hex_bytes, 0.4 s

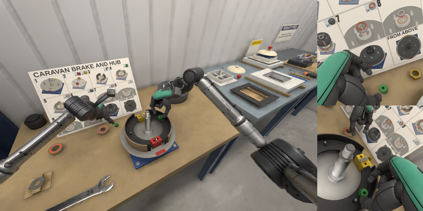R 11 372 393, -5 99 -9, -88 0 47, 17, tips 15 24 124, 15 70 125, 7 43 74, -10 40 66, -22 39 60. L -222 426 412, 29 94 19, 54 1 -84, 26, tips 15 -18 124, 16 -75 125, 6 -44 74, -10 -40 66, -21 -39 60. Base. Head -8 32. Camera 491, 1 64 77, 100 -2 0

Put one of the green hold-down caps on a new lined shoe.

7EE8008788028017EFD12800800800800800800800800800800800800800800800800800800800800800B9F800800800800800800800800800800800800800800800800800800800800
